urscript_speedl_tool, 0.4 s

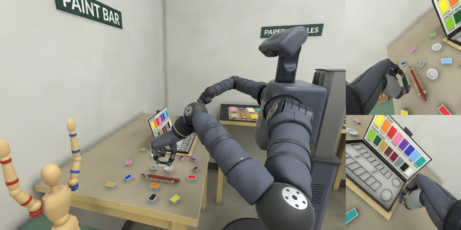R 105 368 1065, -5 100 0, -99 -5 9, 0, tips 15 39 124, 17 50 125, 6 44 68, -10 41 61, -21 40 55. L -37 344 577, -4 100 1, 96 5 -27, 14, tips 15 -27 124, 15 -68 125, 6 -44 64, -10 -42 58, -22 -41 52. Camera 433, 0 28 96, 100 1 0

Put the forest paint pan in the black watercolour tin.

speedl(in_tool([0.000, 0.000, 0.000, 0.00, 0.00, 0.00]), a=5) # right
rq_move(255) # right
set_thumb([-0.001, -0.003, -0.001]) # right
set_index([0.001, 0.002, 0.000]) # right
set_middle([0.000, 0.000, 0.000]) # right
set_ring([0.000, 0.000, 0.000]) # right
set_little([0.000, 0.000, 0.000]) # right
speedl(in_tool([0.252, 0.011, 0.038, 0.00, 0.00, 0.01]), a=5) # left
rq_move(253) # left
set_thumb([0.000, 0.000, 0.000]) # left
set_index([0.000, 0.000, 0.000]) # left
set_middle([0.000, 0.000, 0.000]) # left
set_ring([0.000, 0.000, 0.000]) # left
set_little([0.000, 0.000, 0.000]) # left
